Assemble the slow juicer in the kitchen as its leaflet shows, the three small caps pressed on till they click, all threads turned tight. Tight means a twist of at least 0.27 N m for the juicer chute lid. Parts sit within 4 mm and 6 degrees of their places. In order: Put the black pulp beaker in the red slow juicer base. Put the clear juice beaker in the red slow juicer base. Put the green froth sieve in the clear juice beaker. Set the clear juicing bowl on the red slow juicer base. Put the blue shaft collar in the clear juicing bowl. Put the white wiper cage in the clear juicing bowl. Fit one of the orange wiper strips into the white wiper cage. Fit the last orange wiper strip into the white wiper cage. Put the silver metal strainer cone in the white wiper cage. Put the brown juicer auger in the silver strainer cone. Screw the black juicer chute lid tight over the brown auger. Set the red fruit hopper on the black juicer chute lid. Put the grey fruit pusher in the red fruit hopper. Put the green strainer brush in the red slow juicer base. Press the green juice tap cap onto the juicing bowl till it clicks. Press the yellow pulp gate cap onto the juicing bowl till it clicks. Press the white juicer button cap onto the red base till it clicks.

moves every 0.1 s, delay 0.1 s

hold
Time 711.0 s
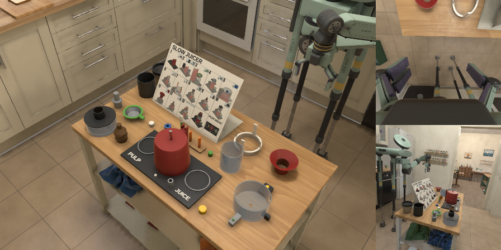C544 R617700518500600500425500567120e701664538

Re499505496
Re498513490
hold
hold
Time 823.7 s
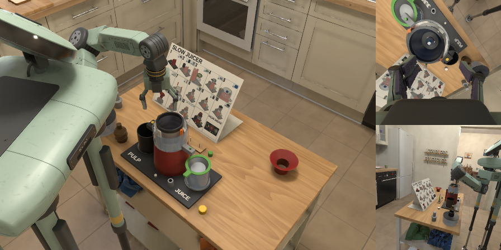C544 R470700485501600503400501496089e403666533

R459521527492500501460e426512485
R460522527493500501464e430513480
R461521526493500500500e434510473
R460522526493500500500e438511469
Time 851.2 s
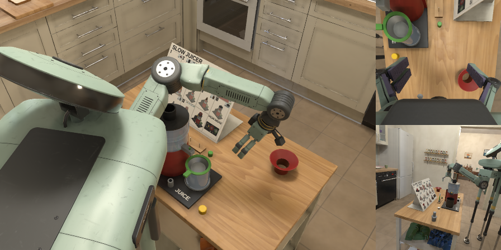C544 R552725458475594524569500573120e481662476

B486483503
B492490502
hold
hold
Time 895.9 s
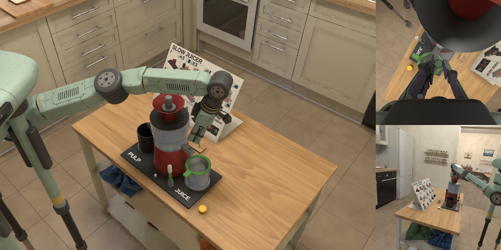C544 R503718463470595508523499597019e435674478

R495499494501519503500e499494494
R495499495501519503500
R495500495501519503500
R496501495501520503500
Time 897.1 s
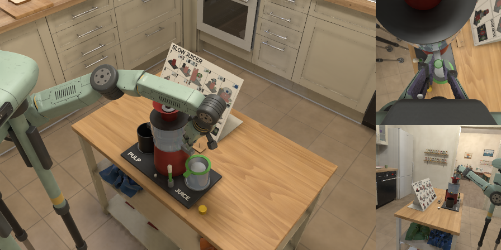C544 R500720459477591535584500555019e433669478

hold
hold
hold
R500505501
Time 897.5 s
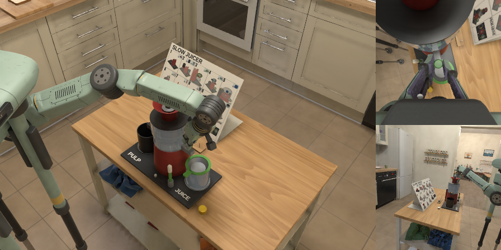C544 R500720459477591536585500553019e433669478

R500510502
R500511502
R500509501
R500508500
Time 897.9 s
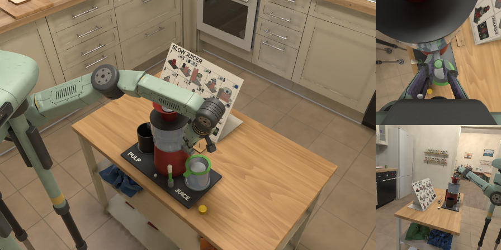C544 R500724459477591536585500553019e433670479

R500508500
R500507500
R500507500
R500508500
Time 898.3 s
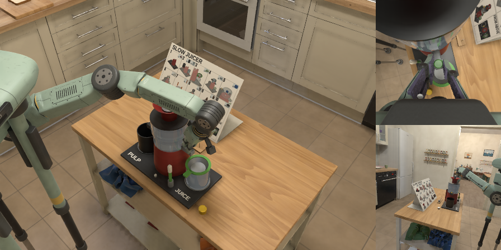C544 R500726459478590536584500553019e434671480

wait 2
R500505500
R500503500
R500500500
R500499500
R500498500
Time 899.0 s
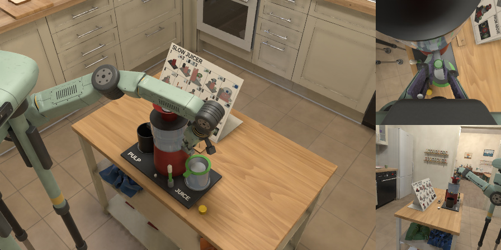C544 R499726459477591536584500554019e433671480

hold
hold
R500498500500500500512
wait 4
R500499499
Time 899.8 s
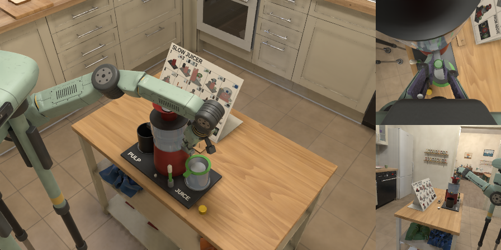C544 R499725460478591536584500554019e433671480

hold
hold
hold
hold
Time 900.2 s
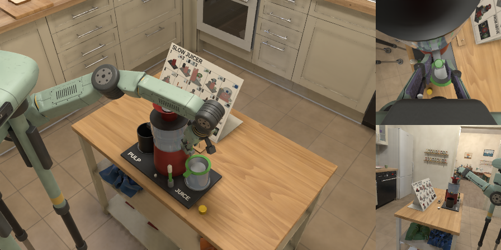C544 R499725459478591536584500554032e433671480

R502493497
R504485494500501500515
R505479490500504500500
R505481487500507500500
R506497479500512500500
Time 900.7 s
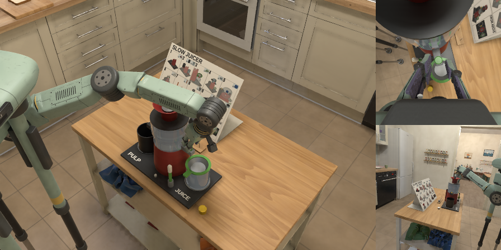C544 R501721458478591536585500553032e434670476

R507517472501517500500
R507533466501519501500
R507538464500519500500
R508540463500519500500
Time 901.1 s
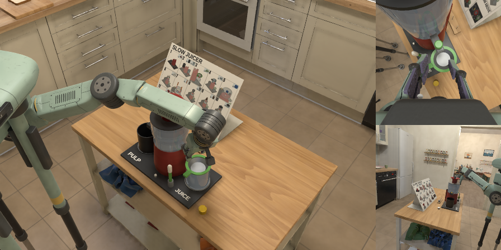C544 R503723448485590540594500535046e435673468

R508541462500519500500
R508543462499519500500
R508542466499519499500
R506542471499519499500
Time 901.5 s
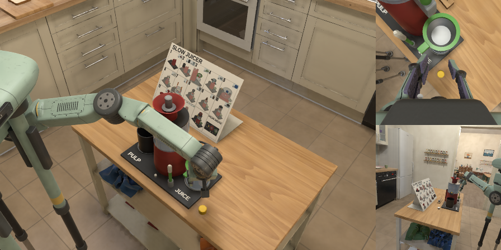C544 R507742431497590543600501506046e437681459

R505540476500517499500
R504532486500513500500
R502523493499509500500
R500512498
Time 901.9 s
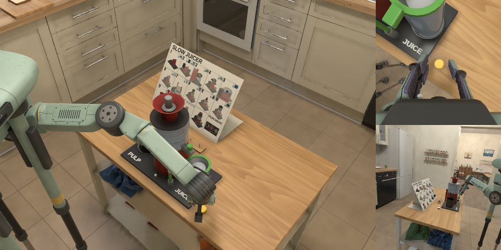C544 R509756422506590543599501484046e438689454

R500504499
hold
R500500500500501500500
hold
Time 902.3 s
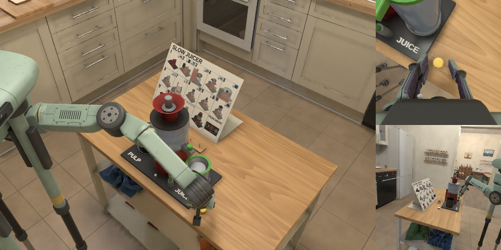C544 R510761421509591541598500479047e438690455

hold
R500504501
R500510501
R500514501
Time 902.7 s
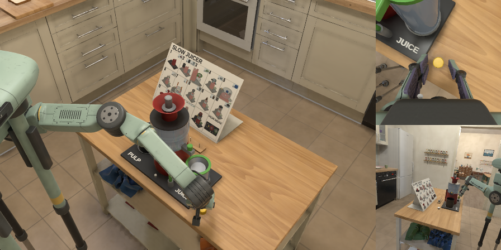C544 R509761421509591541597500478047e438690455

R500515501
R500513501e500503498
R500509500
R501504499
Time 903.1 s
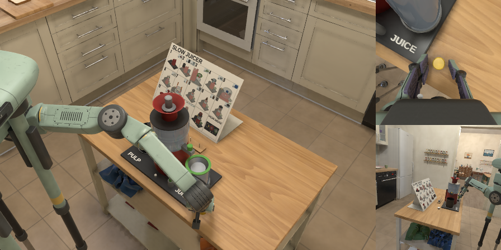C544 R509767421509590542598501478046e438693455

hold
R500500500
R499500500500500500473
hold
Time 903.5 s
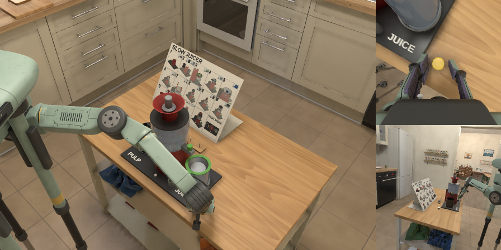C544 R510768421509591542598501478047e438693454

hold
hold
hold
hold
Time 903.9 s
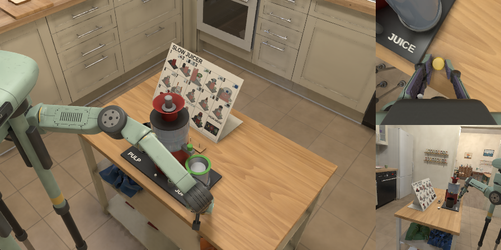C544 R509768421509591542598501478029e438693454

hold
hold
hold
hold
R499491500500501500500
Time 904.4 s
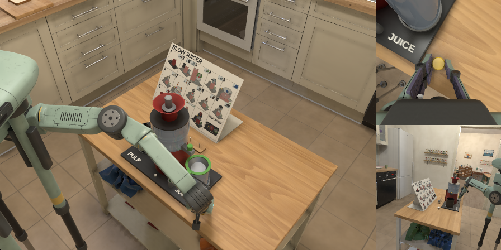C544 R509768421509591542598501478028e438693454

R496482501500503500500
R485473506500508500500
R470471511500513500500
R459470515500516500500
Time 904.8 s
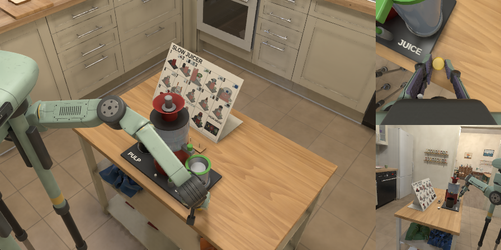C544 R505761422513590541595500470029e438687460

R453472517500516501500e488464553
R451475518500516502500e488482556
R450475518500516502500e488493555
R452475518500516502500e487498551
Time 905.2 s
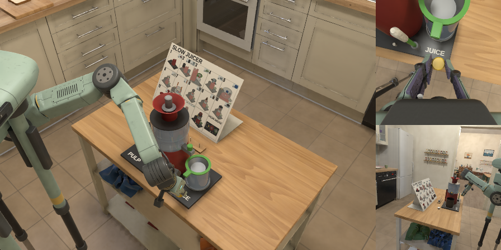C544 R486749429523590536585499448029e433672482

R451473518501516501500e483492545
R453474519501516501500e482495542
R455474521501516501500e480499543
R459472527500517501500e473496547
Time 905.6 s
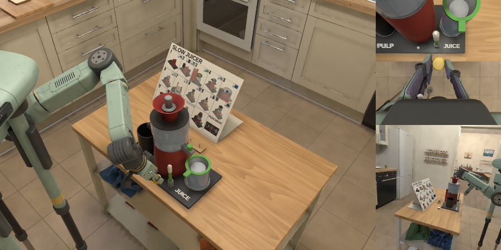C544 R469740435530590531573499432028e426669502

R465471533500518501500e465492550
R474470540500518501500e458494552
R483471545501518501500
R492472549501517501500
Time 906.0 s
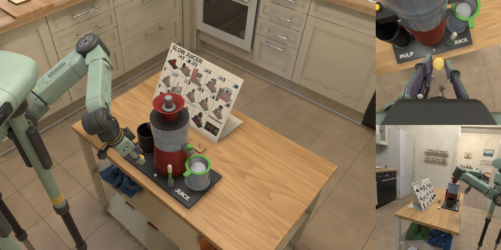C544 R453726450537590521551499414028e412667523

R498472551501517501500
R501472552500517501500
R502474551500516500500e446516536
R503475552500516500500
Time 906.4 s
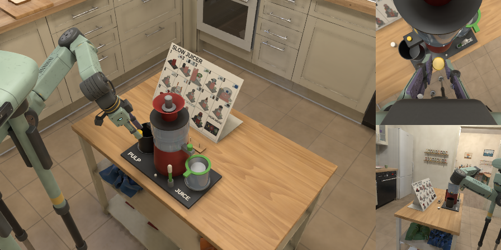C544 R451716468540591513531500405028e390672542

R504478550500517500500
R508487545501519500500
R512500536501519500500
R519515524501519500500
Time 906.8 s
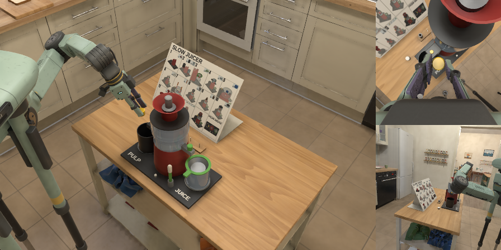C544 R453708490542591501502500400028e372681553

R521525513500517500500
R519527505500513500500
R513521500500509499500
R507512498
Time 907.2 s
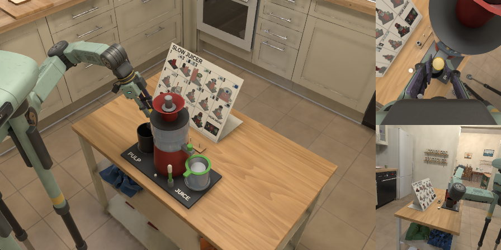C544 R461717496541591492481500402028e371692555

hold
hold
hold
R499507500
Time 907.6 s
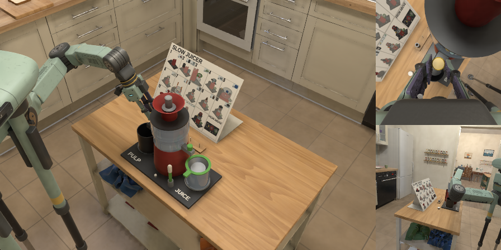C544 R462719495541591491478500402028e371695555

R499513500
R499515500
R500512500
R500510499e501509500
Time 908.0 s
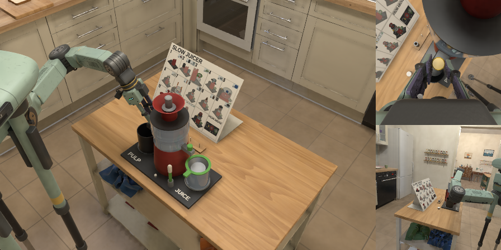C544 R462723495541591491478500402028e370697555

R500509500
R500508500
R500507500
R500508500
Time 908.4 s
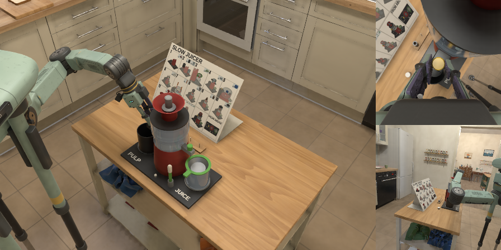C544 R462726495542590491479500402028e370700555

hold
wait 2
R500504500
R500502500
R500500500
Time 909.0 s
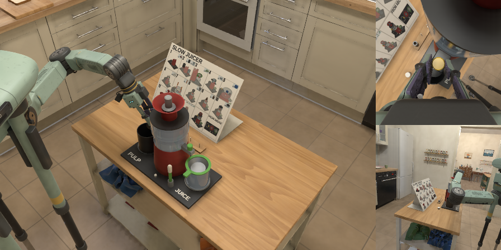C544 R462726495542590491479500402028e370700555

R500498500500501501500
hold
hold
R500498500500500500500
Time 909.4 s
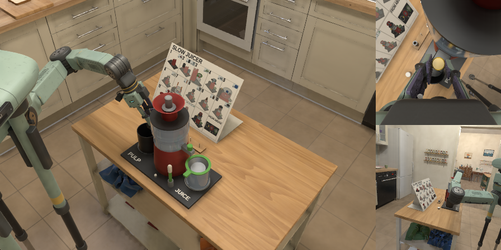C544 R462726495541591491478500402028e370699555

hold
R500498500500500500512
hold
hold
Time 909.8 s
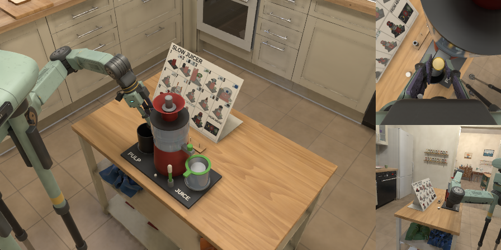C544 R462725495541591491478500402031e371699555

hold
hold
hold
R496493500
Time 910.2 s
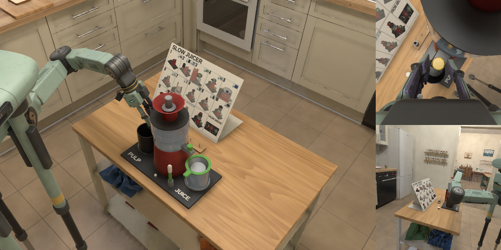C544 R462725495541591491478500402041e371699555

R492485502
R491478506500496500500
R492480513500492500500
R494494528500487500500
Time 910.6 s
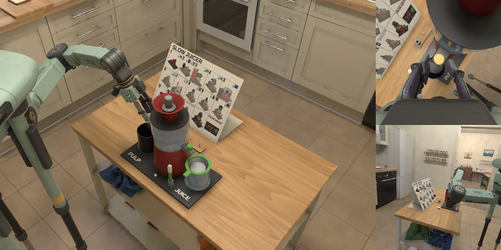C544 R459720496541591492480500402040e369696555

R495512541500483500500
R496525549500481500500
R495530549500482500500e473520504
R495533547500482500500
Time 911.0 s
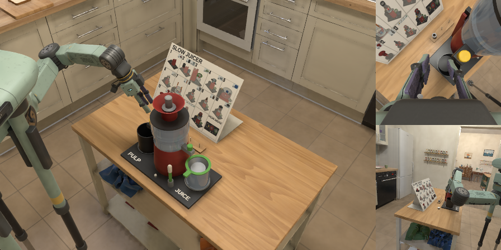C544 R457724514542591502505500400040e360697557

R495537543500481500500
R497542535500480500500
R497548528501480500500
R498551518501481500500e497524498
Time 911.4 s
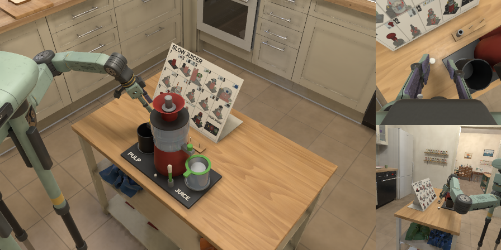C544 R455740530540591513532500405040e350705558

R498549511501483500500
R499539504500487500500
R500526500500492500500
R500513499500496500500
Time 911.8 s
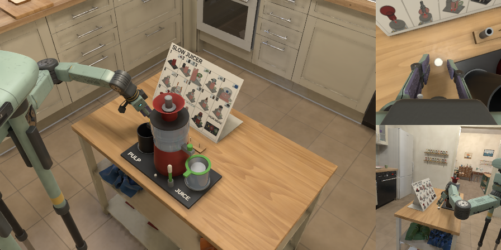C544 R454757535536591521550500414040e349714557

hold
hold
hold
R501505500
R501511501
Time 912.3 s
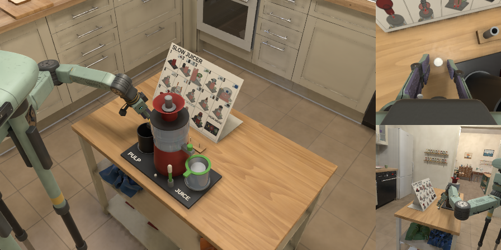C544 R454760534535591522553500415040e350715557

R500515501
R500515501
R500513500
R500509499e498508499
